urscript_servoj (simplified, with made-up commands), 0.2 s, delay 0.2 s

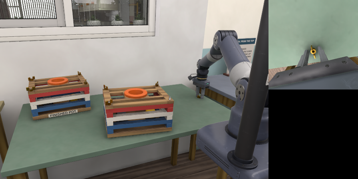R joints 21 70 49 0 61 63, 633 -216 15, 0 0 -100, 99 11 0, 34. Torso joints 499. Base. Camera -453 674 549, 88 -33 -34, -35 -94 0
servoj([0.3605, 1.2214, 0.8511, -0.0024, 1.0695, 1.1035])
rq_move(176)
set_torso([0.499])
set_base([0.000, 0.000, 0.0000])

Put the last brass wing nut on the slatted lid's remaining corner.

servoj([0.3606, 1.2224, 0.8488, -0.0027, 1.0722, 1.1036])
rq_move(222)
